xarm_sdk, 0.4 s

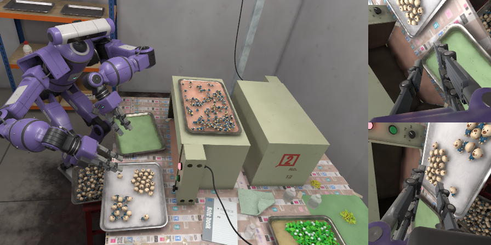R 784 -326 123, 57 57 -58, -41 -41 -81, 28. L 660 -149 146, 61 17 -77, -73 -24 -64, 29. Camera 1351 -812 941, -40 68 -61, 80 59 13
right.set_servo_cartesian([784.4, -326.1, 122.9, -125.8, 0.0, -45.0])
right.set_gripper_position(187)
left.set_servo_cartesian([660.3, -148.8, 145.6, -140.4, -1.3, -72.9])
left.set_gripper_position(191)

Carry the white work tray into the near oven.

right.set_servo_cartesian([783.8, -413.8, 98.4, -128.3, -0.1, -44.7])
left.set_servo_cartesian([643.2, -232.8, 112.9, -138.2, -0.4, -75.9])
